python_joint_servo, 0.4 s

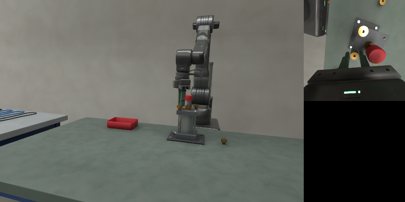R joints 3 12 108 0 61 -116, 383 -82 164, 0 0 -100, 92 39 0, 30. Torso joints 446. Base. Camera 1301 32 300, -95 -28 -14, -28 96 3
arm.servo_j([0.052, 0.201, 1.880, 0.000, 1.062, -2.028])
arm.gripper.move(0.030)
torso.move(0.446)
base.move(0.000, 0.000, 0.000)

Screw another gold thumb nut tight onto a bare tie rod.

arm.servo_j([0.051, 0.202, 1.879, -0.002, 1.064, -2.688])
arm.gripper.move(0.000)
